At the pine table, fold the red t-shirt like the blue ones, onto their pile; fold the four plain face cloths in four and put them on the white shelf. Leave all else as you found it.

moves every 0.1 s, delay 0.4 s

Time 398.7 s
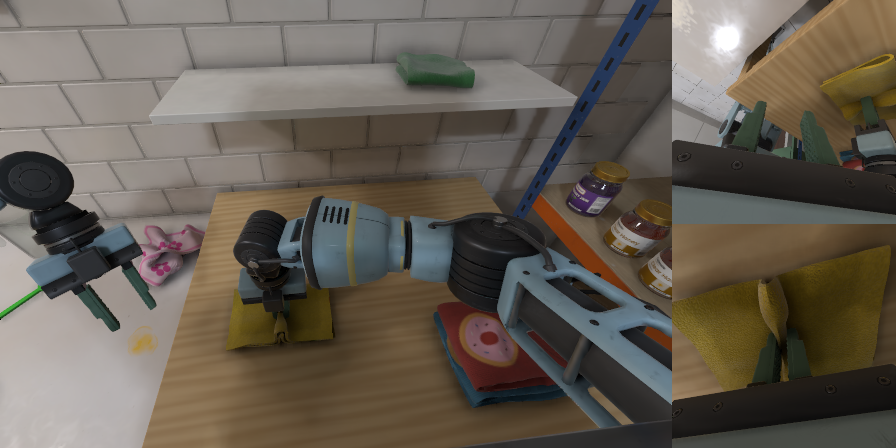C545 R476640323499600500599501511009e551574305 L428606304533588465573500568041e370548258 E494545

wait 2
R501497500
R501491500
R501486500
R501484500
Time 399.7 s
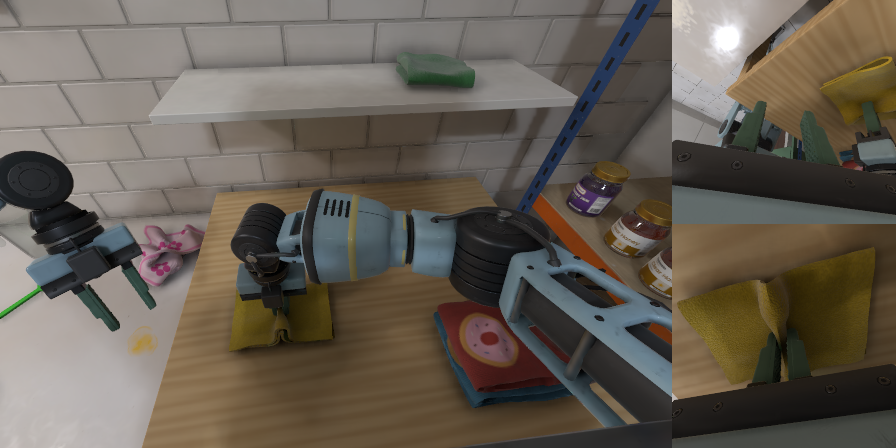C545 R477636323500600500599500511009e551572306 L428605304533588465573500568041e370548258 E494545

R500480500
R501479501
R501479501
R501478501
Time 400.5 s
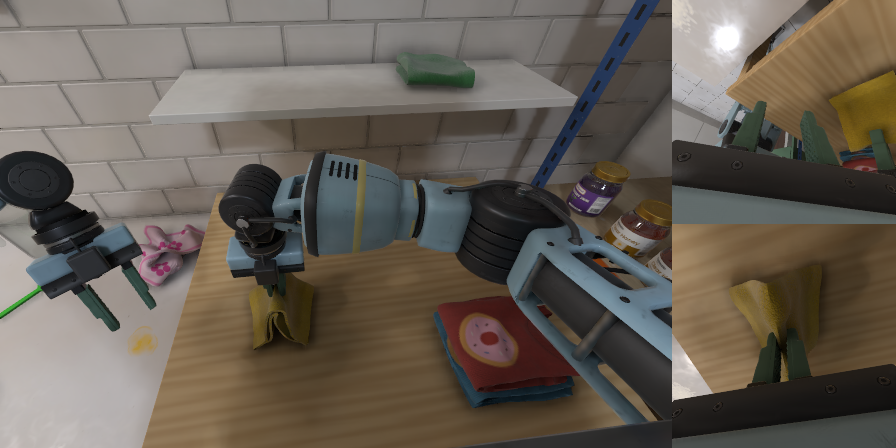C545 R477619323500600500599500511009e552564308 L428605304533588465573500568041e370548258 E494545

R502482502
R501483502
R501484502
R502485502
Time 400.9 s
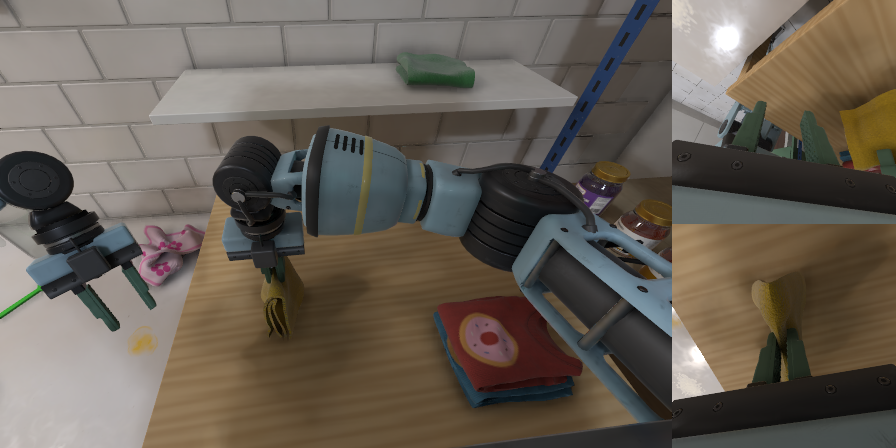C545 R478610324500600500599500511009e553559309 L428605304533588465573500568041e370548258 E494545

R502487502
R502488502
R501492501
hold
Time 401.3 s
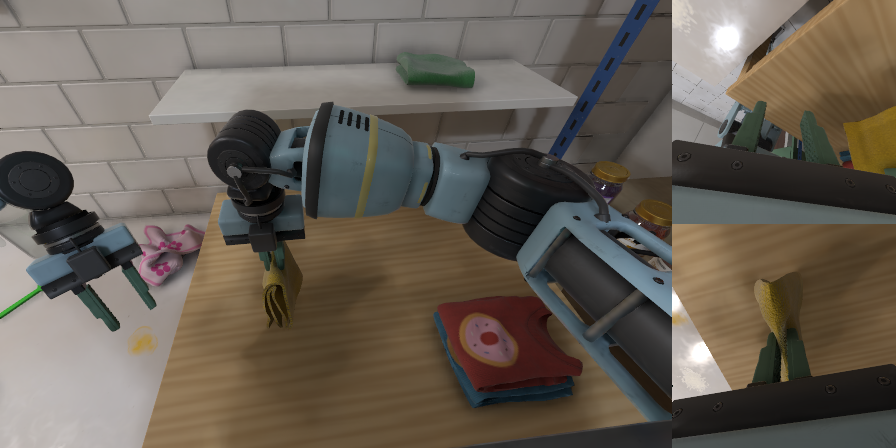C545 R478602325500600500599500511009e553555309 L428605304533588465573500568041e370548258 E494545

hold
hold
hold
hold
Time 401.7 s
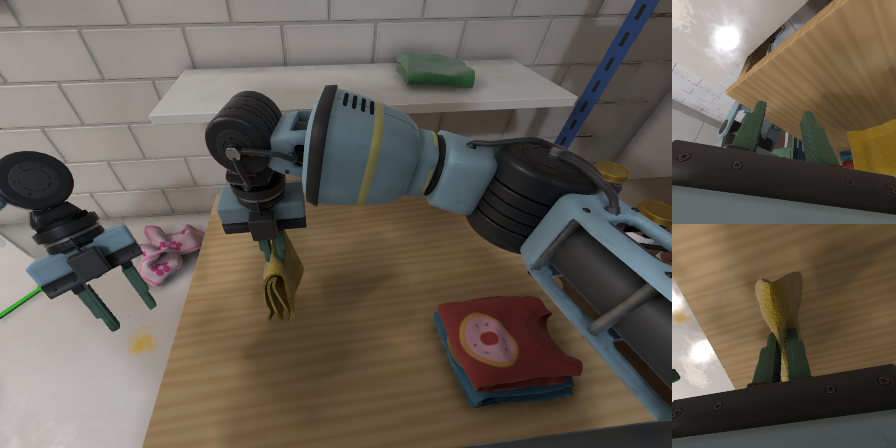C545 R479598326500600500599500511009e554553310 L428605304533588465573500568041e370548258 E494545

hold
hold
hold
hold
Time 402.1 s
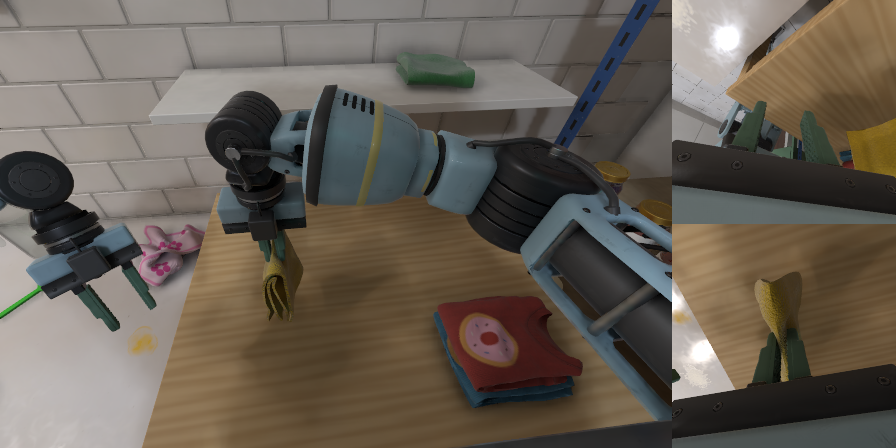C545 R479598326500600500599500511009e554553310 L428605304533588465573500568041e370548258 E494545

hold
hold
hold
hold
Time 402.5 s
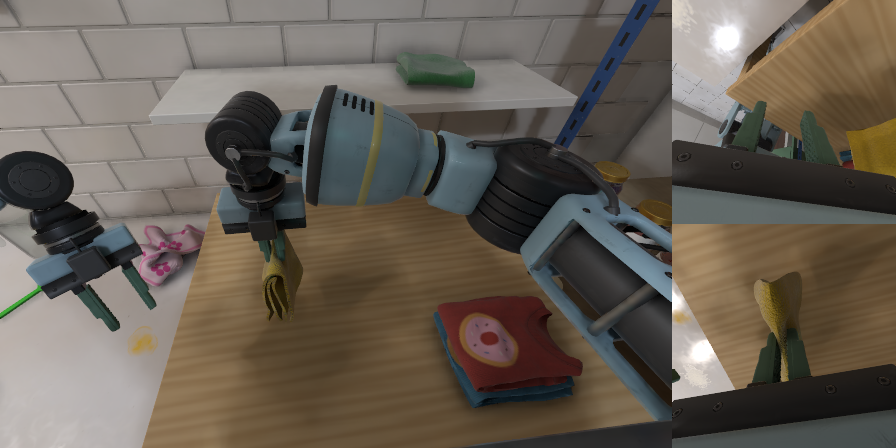C545 R479598326500600500599500511009e554553310 L428605304533588465573500568041e370548258 E494545

hold
hold
R502488503502497500500
R504476506504495500500
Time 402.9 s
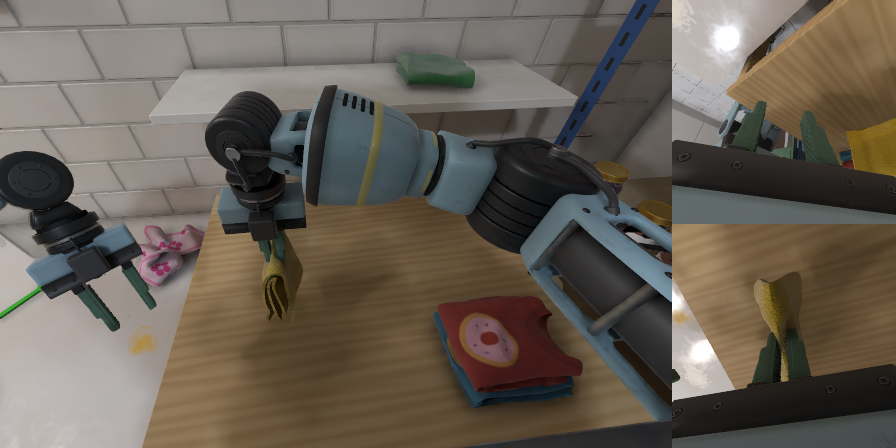C545 R479598326500600500599500511009e554553310 L428606304533588465573500568041e370548258 E494545

R505470507505494500500
R506471507504493499500
R506471508504492499500
R506471509504492499500e506472498
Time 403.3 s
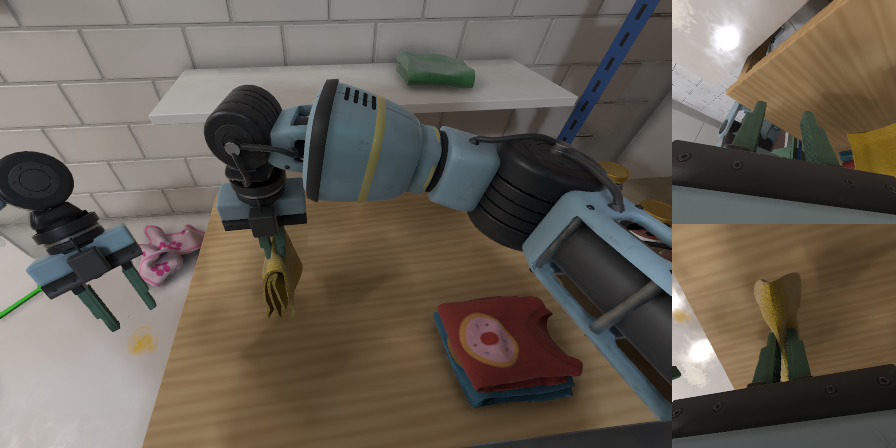C545 R480595326500600502599500513009e554552310 L428606303533588465573500568041e370548258 E494545

R506471508505492499500e508471497
R507470509505492500500e507477498
R508471509504492500500
R509470510505491499500
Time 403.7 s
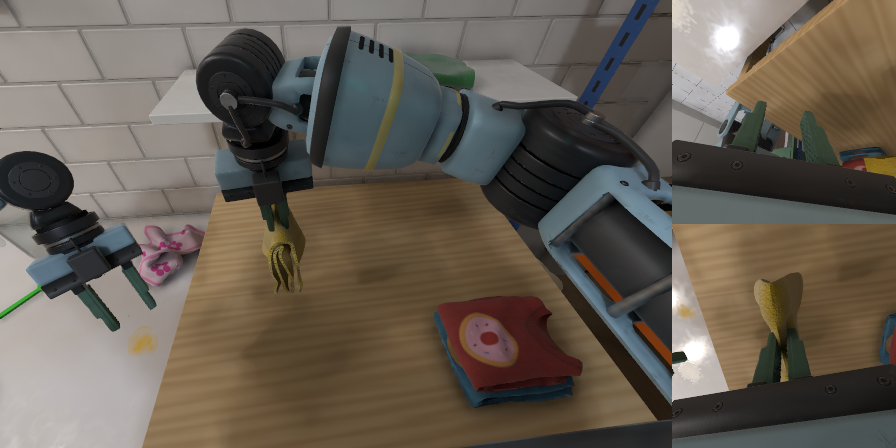C545 R482582330500600508597498524009e555544310 L428606304533588465573500568041e370548258 E494545

R508469511506490499500e508473494
R509470511507489498500e508472493
R511467512508488497500e508475493
R512468513508487496500e507480494
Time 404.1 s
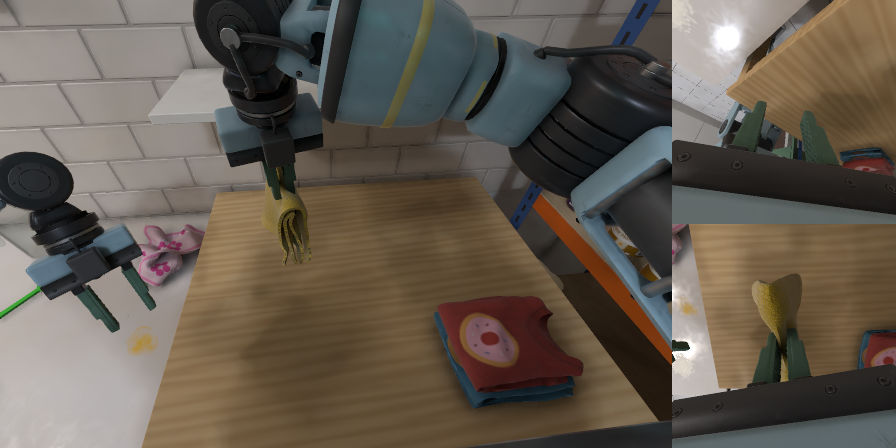C545 R485569334499599515594496534009e558533309 L428605303533588465573500568041e370548257 E494545

R513467514509486495500e507482494
R513466513510485494500e509485494
R514466514510484494500e508484494
R514469515509484494500
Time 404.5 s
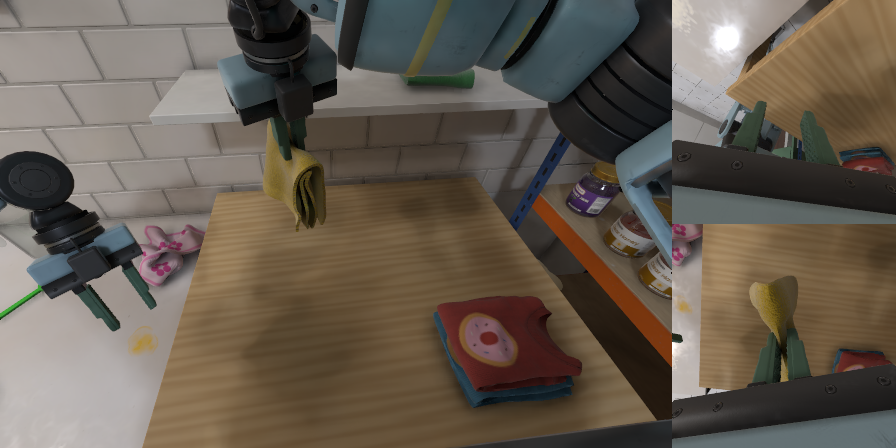C545 R490555339499597526587488548009e562522306 L428606304533588465573500568041e370548258 E494545

R514469517510484495500
R515474518510484494500
R515478519510485494500
R515481522511486493500
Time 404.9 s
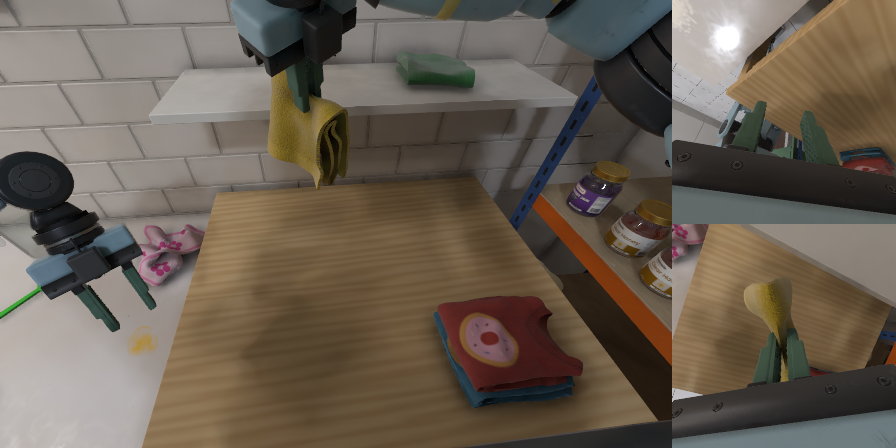C545 R496541345499592539572474564009e565515304 L428605303533588465573500568041e370548258 E494545

R515484526511486492500
R516485530512487491500
R516488533512488490500
R516489536512489490500
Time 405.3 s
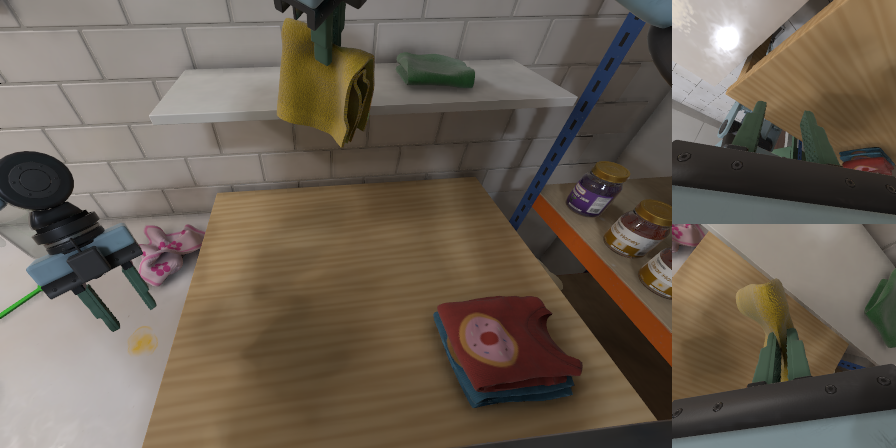C545 R502530353496586551554458573009e571511301 L428606304533588465573500568041e370548258 E494545

R514490537511489491500
R512492537511489492500
R510493537511489492500
R508494534510490492500
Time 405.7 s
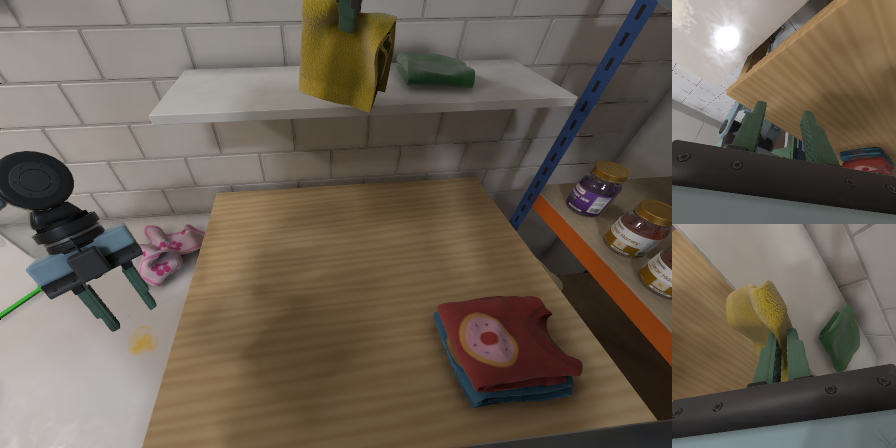C545 R509524367497576565533440573009e575510301 L428606304533588465573500568041e370548258 E494545

R504497521506494495500
R501499506503498498500
hold
R500499499
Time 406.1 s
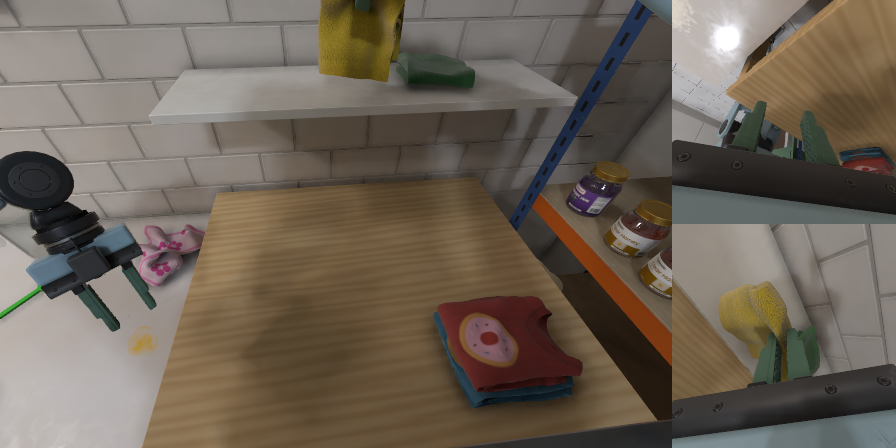C545 R514520383494566575514426566009e577512301 L428606304532588465573500568041e370548258 E494545

hold
R500500507502499499500
R501500520504497497500
R503500530506497496500
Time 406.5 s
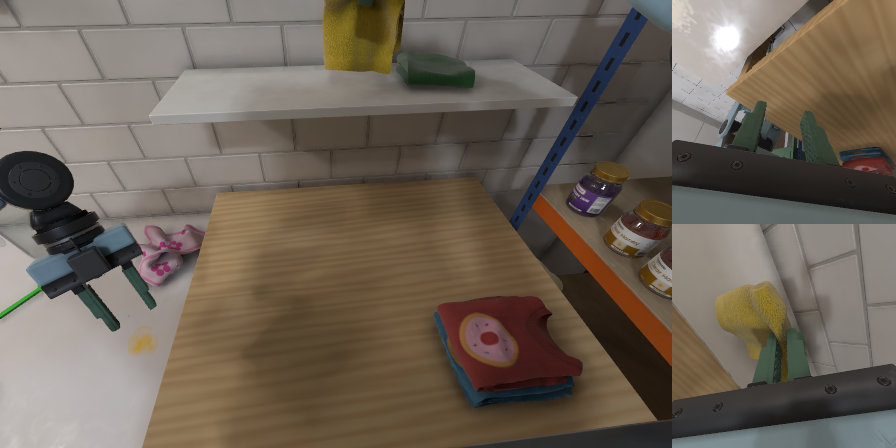C545 R515520386494563577509423563009e577513302 L428605304533588465573500568041e370548258 E494545

R503501532507497497500
R502502531507497497500
R501502530506498497500
R500503530506498497500
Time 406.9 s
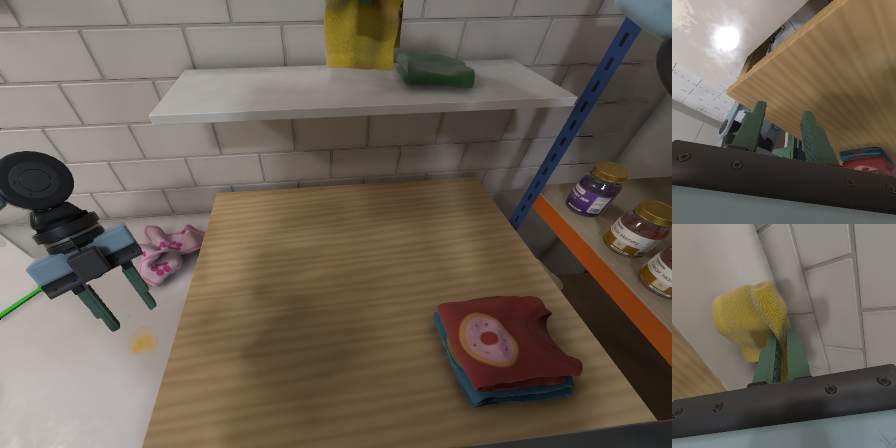C545 R516520392493561579506421561009e575514302 L428606304532588465573500568041e370548258 E494545

R499504530506498498500
R499505529506498498500
R499504527505498498500
R498505522504499498500
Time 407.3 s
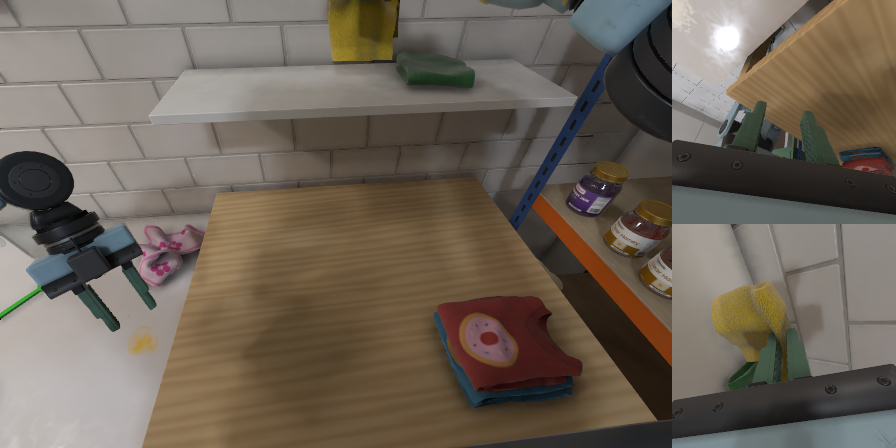C545 R516521404493555583501417555009e569517304 L428606304532588465573500568041e370548258 E494545

R499510512503499499500
R499514503
R502516500 L501500500
R501515498
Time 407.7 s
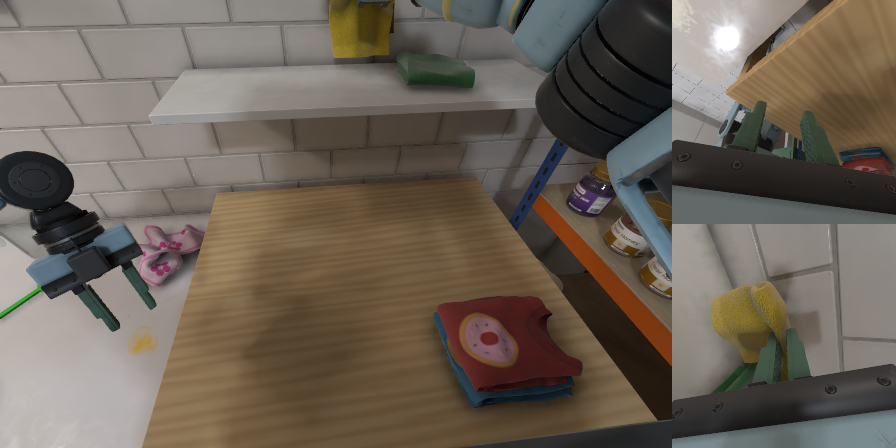C545 R516523417492549587497413549009e557521305 L428606304532588465573500568041e370548258 E494545

R500514497
R500514495500500499500
R501513490498500499500
R502512486497500500500
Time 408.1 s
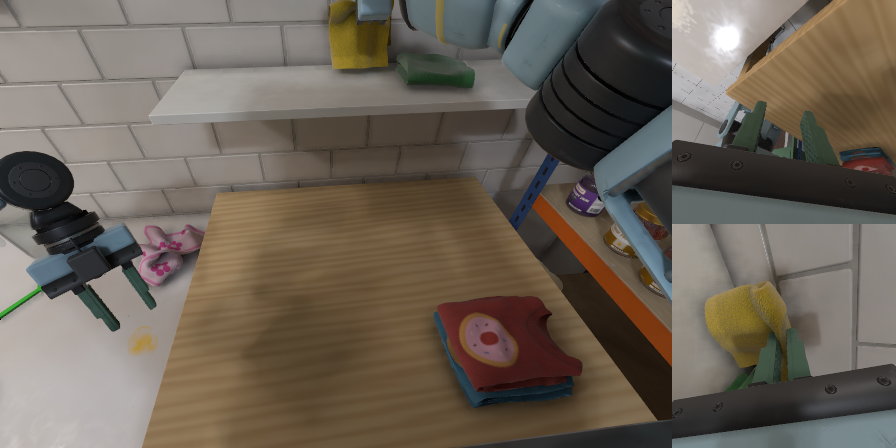C545 R516529419492547588496412547009e557524306 L428606304532588465573500568041e370548258 E494545

R503511481497500500500
R503512478497500499500
R503512479496500499500
R503513480495500499500
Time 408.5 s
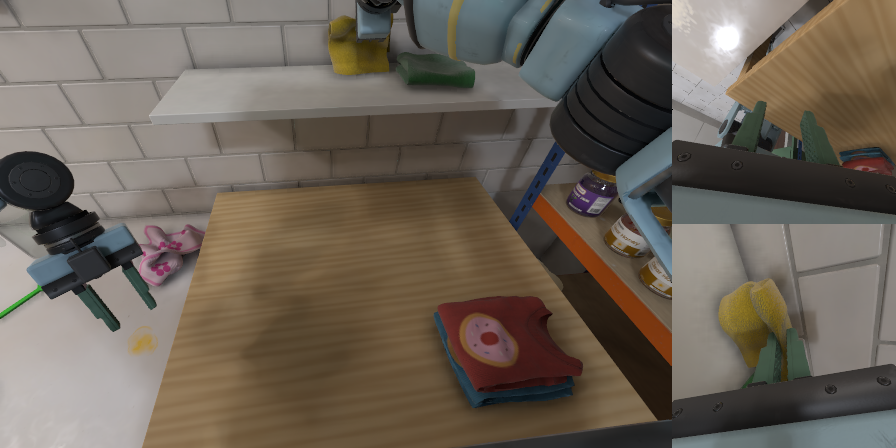C545 R516535416492549587496413548009e564526307 L428606304533588465573500568041e370548258 E494545

R503514482494500499500
R502514484494500500500
R501515486495500500500
R501515489495500499500
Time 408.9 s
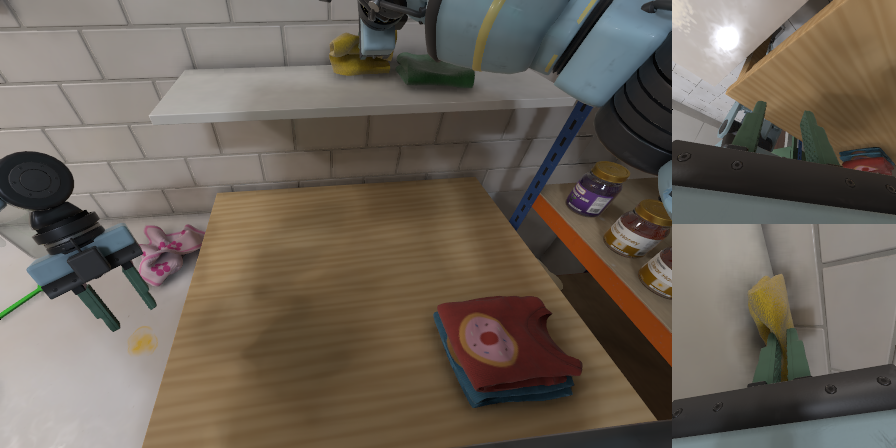C545 R518540407493553585495415552009e574526307 L428606304533588465573500568041e370548258 E494545

R501515492494500499500
R501514494494500499500
R501515495495500499500
R501513496495500500500
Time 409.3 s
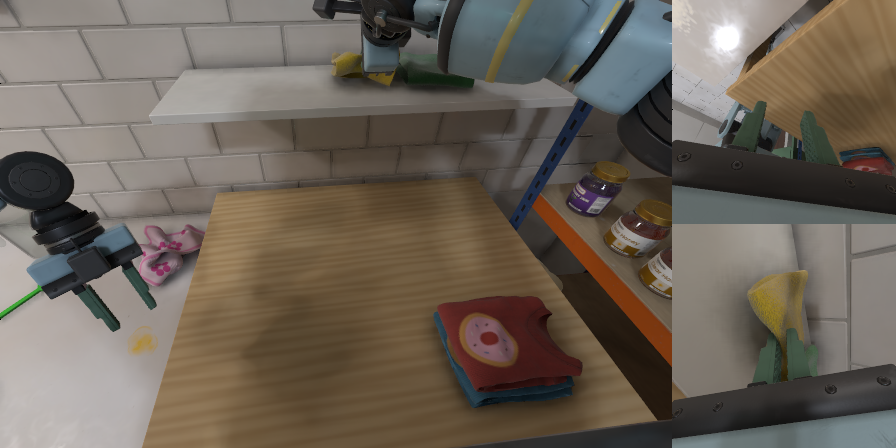C545 R518546400493559581495419558009e580527307 L428606304533588465573500568041e370548258 E494545

R500508498
hold
hold
R500500502499500500510
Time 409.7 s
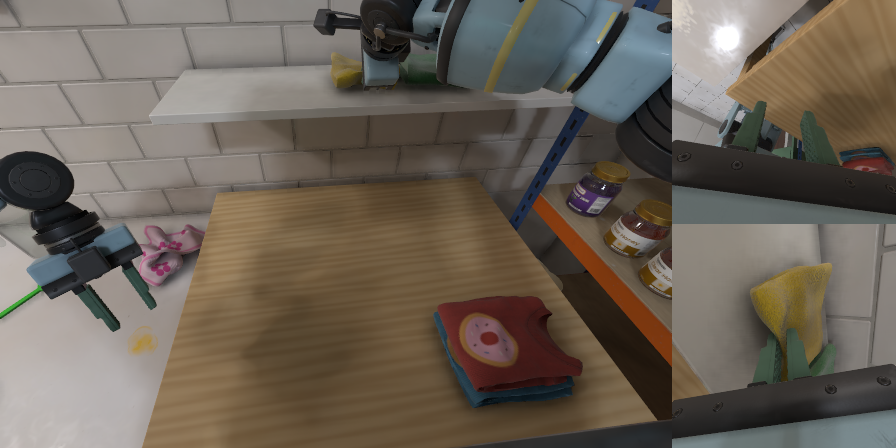C545 R519553397494564576494424564009e581529307 L428606304533588465573500568041e370548258 E494545

R500498502499500500514
R499497503
R499497503500500500506
R499496503500500500500
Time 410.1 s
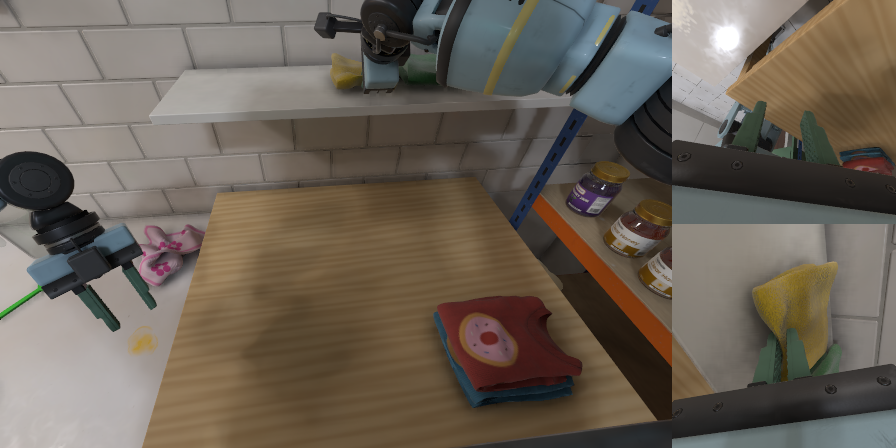C545 R519554397494566575495424565009e581529307 L428606304533588465573500568041e370548258 E494545

R500497501
R501495494498500500500
R502493486497500499500
R503489483497500499500
